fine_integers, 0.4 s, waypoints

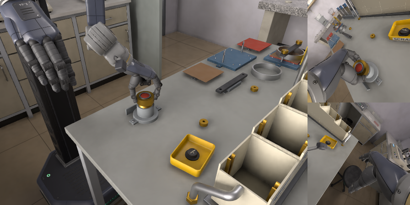R 468 -157 284, 0 0 -100, 100 0 0, 96, tips 15 -12 123, 21 106 124, 4 106 125, -13 107 122, -28 104 102. L 448 105 80, 0 0 -100, -42 -91 0, 51, tips 16 -14 125, 24 -80 126, 6 -80 125, -10 -41 63, -21 -39 57. Base. Camera 911 -304 506, -58 56 -59, 70 71 -1
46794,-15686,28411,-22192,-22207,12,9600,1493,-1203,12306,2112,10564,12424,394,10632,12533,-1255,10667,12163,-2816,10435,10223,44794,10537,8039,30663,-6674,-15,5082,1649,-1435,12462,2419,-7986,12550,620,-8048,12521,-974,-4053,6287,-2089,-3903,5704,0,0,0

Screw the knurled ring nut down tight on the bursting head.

46784,-15624,28426,-22197,-22210,36,9600,1492,-1201,12307,2112,10562,12425,393,10631,12533,-1256,10666,12164,-2816,10434,10224,44809,10576,8004,25871,-17795,-101,3563,1843,-5779,10969,2187,-5586,12050,523,-5639,11823,-966,-4050,5804,-2059,-3930,5335,-6,4,0
